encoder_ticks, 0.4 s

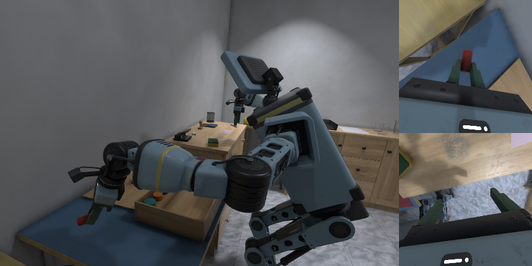R joints -52 89 110 123 104 -110 35, 357 -446 190, 0 0 -100, 0 -100 0, 110. L joints 106 79 -68 82 76 -68 46, 566 626 86, 42 15 -89, 64 -75 18, 22. Torso joints 300. Base. Camera 141 978 462, 32 -91 -25, -94 -34 5
1453,3066,3302,3447,3227,796,2444,110,3249,2949,1271,2976,2915,1272,2569,22,300,0,0,2048

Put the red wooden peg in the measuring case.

1453,3065,3302,3447,3227,796,2444,110,3257,2937,1296,2913,3034,1163,2623,12,300,0,0,2048
